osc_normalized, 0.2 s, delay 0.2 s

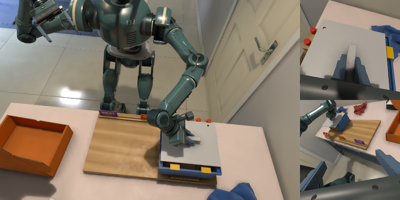R 267 -215 368, 49 68 -54, 67 -69 -26, 110. L 580 402 165, -4 73 -69, 100 6 0, 18. Base. Camera 906 240 868, -57 -4 -82, -14 99 5

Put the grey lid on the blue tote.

[0.000, 0.000, 0.000, 0.000, 0.000, 0.000, -1.00, 0.001, -0.001, -0.023, 0.000, 0.000, 0.000, 0.78, 0.000, 0.000, 0.000]
